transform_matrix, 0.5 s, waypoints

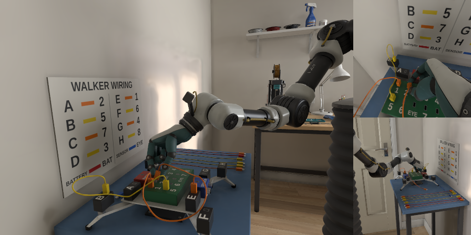R 689 -353 102, 49 28 -82, 48 -87 -1, 0, tips 8 35 124, 17 53 123, 7 45 62, -10 43 56, -22 42 51. Base. Camera 951 83 324, -60 -78 -16, -79 61 -4
matrix: 0.723 0.485 0.492 0.689 0.394 -0.875 0.282 -0.353 0.567 -0.010 -0.823 0.102; gripper: 0.000; thumb: 0.008 0.035 0.124; index: 0.017 0.053 0.123; middle: 0.007 0.045 0.062; ring: -0.010 0.043 0.056; little: -0.022 0.042 0.051
base: 0.000 0.000 0.000

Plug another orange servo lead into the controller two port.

matrix: 0.769 0.384 0.512 0.692 0.309 -0.923 0.229 -0.350 0.560 -0.018 -0.828 0.089; thumb: 0.019 0.070 0.108; index: 0.022 0.027 0.108; little: -0.021 0.042 0.051
